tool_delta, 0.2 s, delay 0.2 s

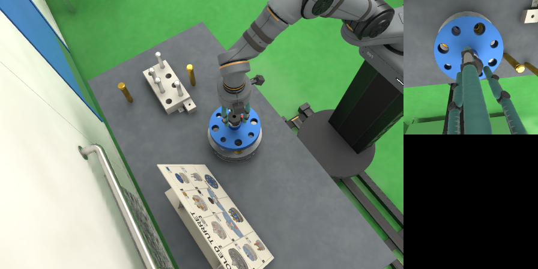R 15 921 493, 0 100 0, -93 0 36, 58. Base. Camera 1122, -10 90 42, 99 11 0

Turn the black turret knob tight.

R500500500501500401500 B500500500
